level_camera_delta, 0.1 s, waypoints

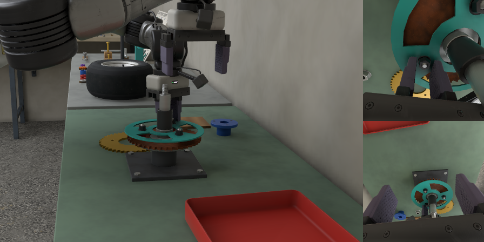R 28 146 907, 0 100 0, -96 0 -30, 94. L -23 309 1157, 4 100 -5, -77 0 -64, 24. Base. Camera 418, 1 27 96, 100 -3 0

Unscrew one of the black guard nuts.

R501500500 L506500502500568500499 B500500500
